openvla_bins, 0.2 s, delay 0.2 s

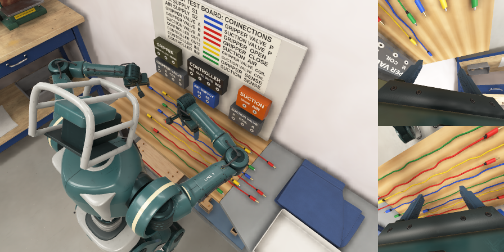R 5 20 1203, 8 55 83, -59 -65 48, 88. L -259 -207 1327, -7 11 99, -99 14 -9, 87. Base. Camera 1105, -1 -59 -81

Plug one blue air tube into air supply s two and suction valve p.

147 130 132 132 153 146 145 133 124 142 127 119 117 143 128 128 128
